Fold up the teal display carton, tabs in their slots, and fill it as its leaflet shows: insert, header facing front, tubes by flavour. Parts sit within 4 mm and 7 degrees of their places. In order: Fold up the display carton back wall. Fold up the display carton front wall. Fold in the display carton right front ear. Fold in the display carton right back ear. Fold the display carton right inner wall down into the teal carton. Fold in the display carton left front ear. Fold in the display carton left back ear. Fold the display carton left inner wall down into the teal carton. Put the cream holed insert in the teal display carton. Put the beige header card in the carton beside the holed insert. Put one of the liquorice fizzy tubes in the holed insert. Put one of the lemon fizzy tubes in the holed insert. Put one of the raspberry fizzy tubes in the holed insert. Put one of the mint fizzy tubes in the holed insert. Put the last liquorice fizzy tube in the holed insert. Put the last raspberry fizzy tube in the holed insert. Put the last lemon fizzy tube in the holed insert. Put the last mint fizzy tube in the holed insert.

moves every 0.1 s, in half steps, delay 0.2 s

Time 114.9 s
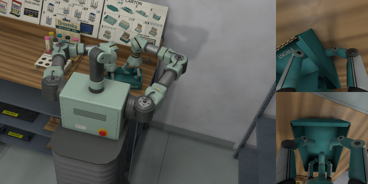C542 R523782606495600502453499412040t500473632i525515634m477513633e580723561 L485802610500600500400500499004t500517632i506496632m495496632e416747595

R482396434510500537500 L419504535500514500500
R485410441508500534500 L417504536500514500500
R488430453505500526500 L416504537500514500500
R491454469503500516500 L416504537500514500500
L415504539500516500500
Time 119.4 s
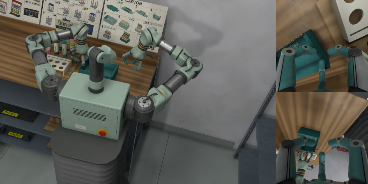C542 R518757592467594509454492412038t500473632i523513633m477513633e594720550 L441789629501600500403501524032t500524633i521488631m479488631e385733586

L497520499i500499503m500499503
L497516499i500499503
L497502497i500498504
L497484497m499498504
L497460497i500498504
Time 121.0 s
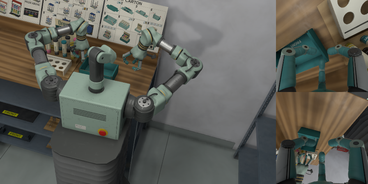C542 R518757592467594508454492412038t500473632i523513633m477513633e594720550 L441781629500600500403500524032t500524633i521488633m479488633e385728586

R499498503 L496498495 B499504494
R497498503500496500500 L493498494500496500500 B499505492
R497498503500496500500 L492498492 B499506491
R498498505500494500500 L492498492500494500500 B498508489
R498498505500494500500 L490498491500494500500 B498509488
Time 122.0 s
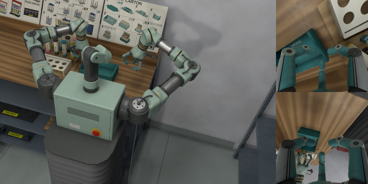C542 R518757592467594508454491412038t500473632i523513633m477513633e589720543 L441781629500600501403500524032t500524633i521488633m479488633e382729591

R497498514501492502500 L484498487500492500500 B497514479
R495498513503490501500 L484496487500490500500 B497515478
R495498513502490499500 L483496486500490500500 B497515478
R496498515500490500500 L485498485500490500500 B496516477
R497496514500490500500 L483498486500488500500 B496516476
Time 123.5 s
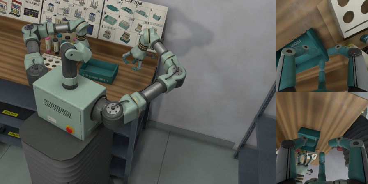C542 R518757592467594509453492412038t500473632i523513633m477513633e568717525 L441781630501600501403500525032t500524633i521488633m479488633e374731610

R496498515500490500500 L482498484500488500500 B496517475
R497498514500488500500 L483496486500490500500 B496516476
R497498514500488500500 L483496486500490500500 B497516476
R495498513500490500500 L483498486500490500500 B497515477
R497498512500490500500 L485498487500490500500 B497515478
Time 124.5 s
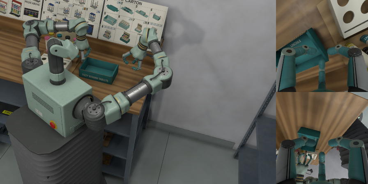C542 R518757592467594508453492412038t500473632i523513633m477513633e552715519 L441781630501600501403500524032t500524633i521488633m479488633e371732624

R498498505500494500500 L491496489500492500500 B498510485
R498496505500494500500 L492496491 B498509486
R498498505500494500500 L492496492500494500500 B498508488
R498498505 L491498493 B498506490
R498498501501496502500 L494498492500496500500 B499505492
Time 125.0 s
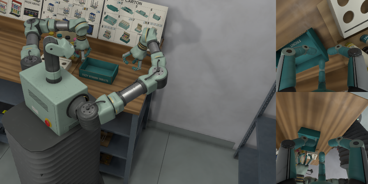C542 R518757593467594508453491412038t500473632i523513633m477513633e546715518 L441781630500600501403500524032t500524633i521488633m479488633e371733628

L497498493 B499504494
R500498500500498500500 L498496494500498500500 B499504495
L498496494500498500500
hold
hold
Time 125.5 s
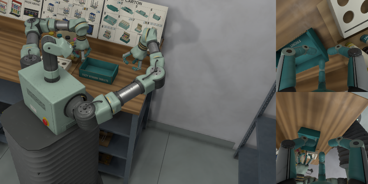C542 R518757592467594508453491412038t500473632i523513633m477513633e544714518 L441781630500600501403500524032t500524633i521488633m479488633e371733630

hold
R500498496
Lt500506505i505497505m495497505
Lt500519512i519489514m480489514
Lt500539515i537479515m463479515
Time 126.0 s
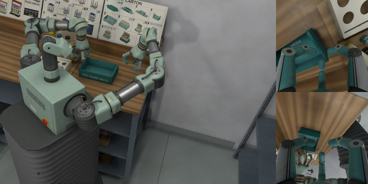C542 R518757593467594508453491412038t500473632i523513633m477513633e544714518 L441781629500600501403500524039t500528636i524486636m476486636e371733630

Lt500547509i542476508m457476508
hold
Lt500520497i516491497m484491497
Lt500508498
hold
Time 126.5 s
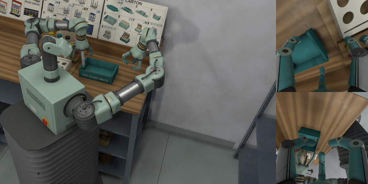C542 R518757593467594508453491412038t500473632i523513633m477513633e544714518 L441781629500600501403500524142t500578648i568461647m431461647e371733630

Li501499500m499499500
Lt500495500i497502500m503502500
L496496495500506500500t500487500i489506500m511506500
L491494493500514500500t500488500
L484492487500526500500t500490500i490505500m510505500
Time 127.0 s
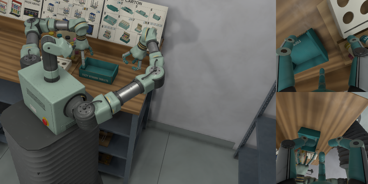C542 R518757593467594508453491412038t500473632i523513633m477513633e544714518 L441781629500600500403500525136t500576647i566462647m434462647e371733630

L478492484500536500500t500494500i490506500m510505500
L475492483498544501500t500495500i490506500m510506500
L472494481497546499500t500495500i490506500m510506500
L471494484497548499500t500494500i490506500m510506500
L471496484498548501500t500493500i490506500m510506500
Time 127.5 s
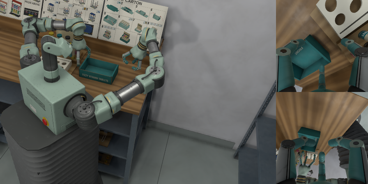C542 R518757593467594508453491412038t500473632i523513633m477513633e544714518 L435780626501600499415501553101t500562647i549472647m451472647e366732629

L472496486498548501500t500492500i490506500m510506500
L472496486498546501500t500491500i490506500m510506500
L470496487497546499500t500491500i490506500m510506500
L469498489498546501500t500491500i489506500m511506500
L468498492500548500500t500489500i489506500m511506500
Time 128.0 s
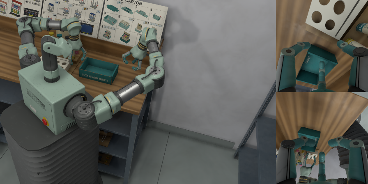C542 R518757593467594508453491412038t500473632i523513633m477513633e544714518 L430780624500600498437502578072t500551647i535480647m465480647e360731627

L469498494500548500500t500488500i495503500m506503500
L469496494497548499500t500488500i495503500m505503500
L468496496498546501500t500487500m503502500
L469496498498546501500t500493498i490506497m510506497
L468496501500546500500t500497500i499501500m501501500
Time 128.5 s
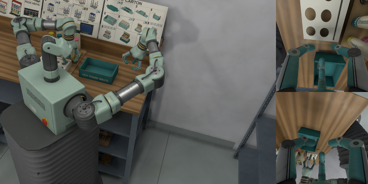C542 R518757593467594508453491412038t500473632i523513633m477513633e544714518 L422780623499600496474503596042t500531647i524486647m476486647e353730624

L470498500498548501500t500495499i494503498m506503498
L468498501498548501500t500486496i487507494m513508494
L470498502498548501500t500499500i503498501m497498501
L468496503499546498500
L470498502499546498500
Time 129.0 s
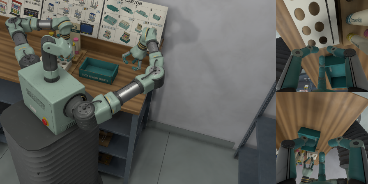C542 R518757593467594508453491412038t500473632i523513633m477513633e544714518 L415780624498600496510505599025t500523645i517490644m483490644e347730621

L468498501498546501500t500502501m496498501
L470500502498548501500
L468500503498548501500
L470500502500548500500
L468500503500546500500
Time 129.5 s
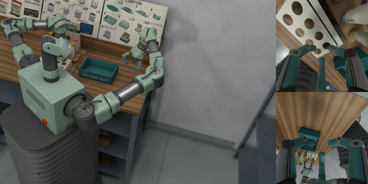C542 R518757593467594508453491412038t500473632i523513633m477513633e544714518 L408780625497600495542506590038t500527647i523486647m477487647e341731617

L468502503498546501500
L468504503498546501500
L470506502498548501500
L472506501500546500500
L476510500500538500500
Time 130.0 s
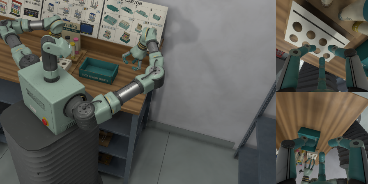C542 R518757593467594508453491412038t500473632i523513633m477513633e544714518 L401782626495600496574507567038t500527647i523486647m477487647e336732614

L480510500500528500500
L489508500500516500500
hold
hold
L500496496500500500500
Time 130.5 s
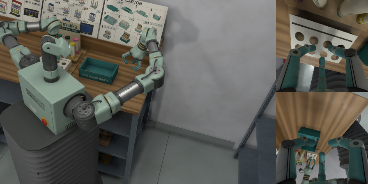C542 R518757593467594508453491412038t500473632i523513633m477513633e544714518 L397784627494600496584507553038t500527647i523486647m477487647e333733611

L500496496
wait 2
L486496502500498500500
L473496507500496500500
L463496510500494500500
L465498509
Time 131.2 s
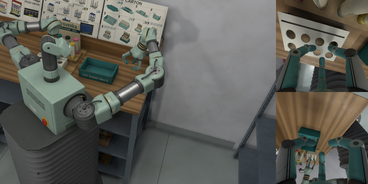C542 R518757593467594508453491412038t500473632i523513633m477513633e544714518 L395784627494600496584507554038t500527647i523486647m477487647e332733610

L476498504
hold
L497496499
hold
hold
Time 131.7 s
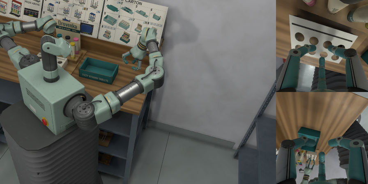C542 R518757593467594508453491412038t500473632i523513633m477513633e544714518 L391784629494600496583507556038t500527647i523486647m477487647e328734607

L500514496500498500500
L500530496503498501500
L500540496
L501538497
L499524498
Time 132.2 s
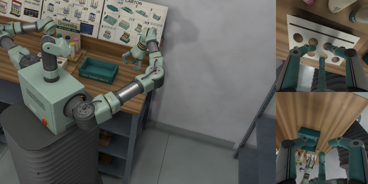C542 R518757593467594508453491412038t500473632i523513633m477513633e544714518 L391788629494600497582507556038t500527647i523486647m477487647e328734607

hold
hold
Lt500496500i496502500m504502500
Lt500495500i495503500
Lt500495500m504502500
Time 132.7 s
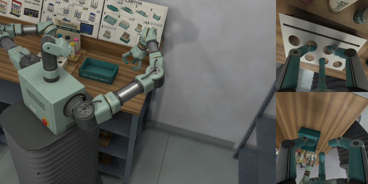C542 R518757593467594508453491412038t500473632i523513633m477513633e544714518 L391792629494600497582507556036t500526647i523487647m477487647e328735607

Li499501500
Lt500498499i495503498m505502498
L501498497t500495498i490505496m509505496
Lt500493497i488506494m511506495
Lm511505495
Lt500496498i488504495m512504495
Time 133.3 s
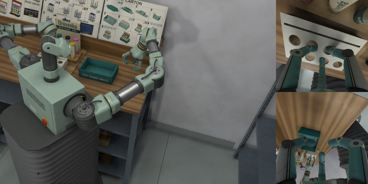C542 R518757593467594508453491412038t500473632i523513633m477513633e544714518 L391792629494600497582507556024t500517645i519492646m480492646e328735607

hold
hold
hold
L500476496i487503495
L502454495t500499500m512502496
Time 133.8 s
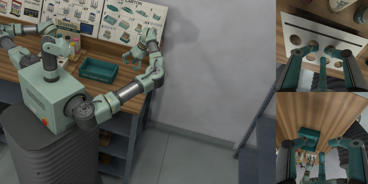C542 R518757593467594508453491412038t500473632i523513633m477513633e544714518 L391792629494600497582507556021t500514643i519493646m481493645e328735607

L517426488
L536414478
L569418468
L596432460e584464564
L618456460500502500500e607456571
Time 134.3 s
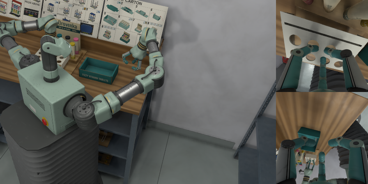C542 R518757592467594508453491412038t500473632i523513633m477513633e544714518 L398776625494600497582507556021t500514644i519493646m481493646e333732611

L627474460e617460569
L629490461
L627494462
L613496468501502497500m512501496
L595496472
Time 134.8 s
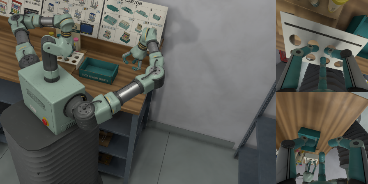C542 R518757593467594508453491412038t500473632i523513633m477513633e544714518 L424772618494600497583507556021t500514644i519493646m481493646e359725626

L576498478
L566496480
L559498485
L556496489
L551498493
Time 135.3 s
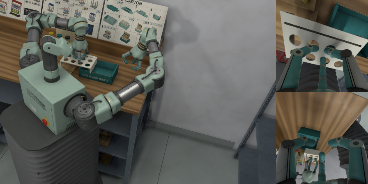C542 R518757593467594508453491412038t500473632i523513633m477513633e544714518 L442772614494600498583506555021t500514644i519493646m481493646e378723631

L546496495
L546498500502502499500
L553498506
L574500516m513501495
L592504526
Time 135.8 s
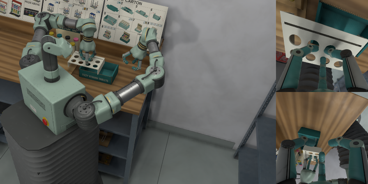C542 R518757593467594508453491412038t500473632i523513633m477513633e544714518 L455772614495600498584506554021t500514644i519493646m481493646e389723632

L588510527
L566516521
L535512511
Lm512502495
Li487502495
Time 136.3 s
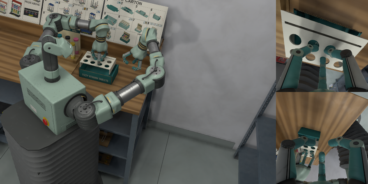C542 R518757593467594508453491412038t500473632i523513633m477513633e544714518 L470775619494600498584506554021t500514644i519493646m481492646e404723631

L498496496502500499500
hold
hold
L498508496
L497522497
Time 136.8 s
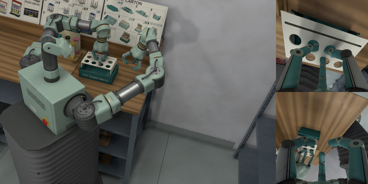C542 R518757592467594508453491412038t500473632i523513633m477513633e544714518 L470775619495600499584505554021t500514644i519493646m481493646e404723631

L497540497499500498500
L498552496
L498562496
L499566498
L499556498
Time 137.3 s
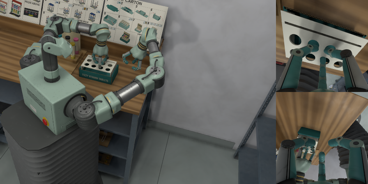C542 R518757593467594508453491412038t500473632i523513633m477513633e544714518 L470786619495600498584505554021t500514644i519493646m481493646e403729632

L499540498
L498520496
hold
Li486502495
hold
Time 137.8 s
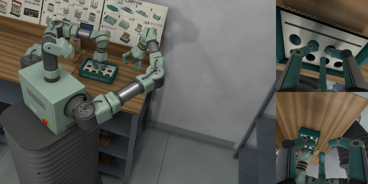C542 R518757592467594508453491412038t500473632i523513633m477513633e544714518 L470793619495600498584505554020t500514644i519493646m482493645e403734632

hold
L501498497i493501498m506501498
Lt500501500i500501500m501500500
L501498497498502501500t500502500i501499500m499499500
L502496499t500503500i502499500m498499500
L504494500499502503500t500504500i503498500m497498500
L505492502t500504500i503498500m497498500
L504492500498502501500m497498500
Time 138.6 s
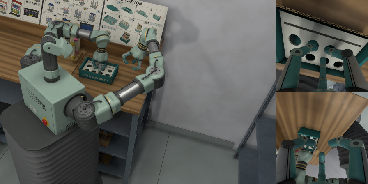C542 R518757593467594508453491412038t500473632i523513633m477513633e544714518 L470793620495600497584506553027t500517644i522492646m479492646e404734632

L504488498m499499500
L501474497500502500500t500504501i499498500m500498500
L499456498
L494432501500498500500t500504502i499498500
L486414504500494500500t500503502m499498501
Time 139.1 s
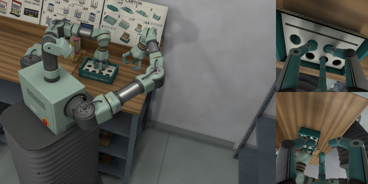C542 R518757593467594508453491412038t500473632i523513633m477513633e544714518 L471789620494600497585506552033t500523644i524489646m477489646e405731632

L469406524502484499500t500503501i500498500
L454408544502476499500t500502501
L439410561502468499500m500499500
L434410570502464499500
L431410572502464499500
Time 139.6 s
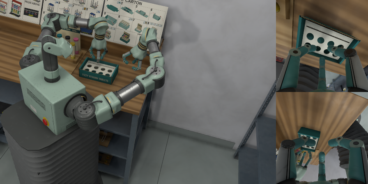C542 R518757592467594508453491412038t500473632i523513633m477513633e544714518 L462768628496600497576505565038t500527647i523487646m477487647e397720631

L430412574502464499500
L428416575502466499500
L425424578504466498500t500498500i498501500m502501500
L420434583504468500500t500496499i496502499m504502499
L416446587503470501500t500498500i498501500m502501500
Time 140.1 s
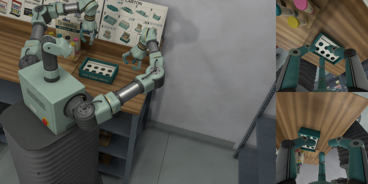C542 R518757593467594508453491412038t500473632i523513633m477513633e544714518 L446750646498600497555503583036t500526647i523487646m478487646e383710629

L413458590503472501500t500497499i497502499m503502499
L411468591502474499500t500500501i500500501m500500501
L411480591504476498500
L409490592502478499500
L409498592503480501500t500501500
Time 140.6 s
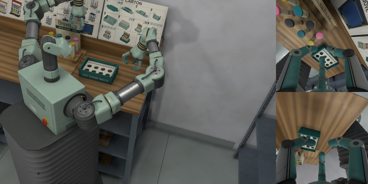C542 R518757593467594508453491412038t500473632i523513633m477513633e544714518 L428743665499600498538503593032t500524647i521488646m479488647e375704626

L414500588503482501500
L431500572503486501500
L448500551503490501500
L472498525
L488498507503498501500
